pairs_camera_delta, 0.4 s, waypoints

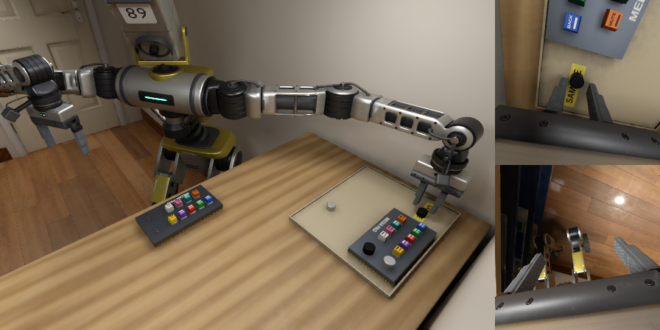R -496 -52 787, 0 80 60, -95 -19 26, 110. L 458 101 734, 0 80 59, -65 -45 61, 31. Base. Camera 563, 0 -80 -59

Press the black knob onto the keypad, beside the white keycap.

R: position x=+0 y=+0 z=+0 | L: position x=-1 y=+3 z=+0 rotation rx=+0.0 ry=+0.1 rz=-0.1 | base forward=+0 left=+0 turn_left=+0.0
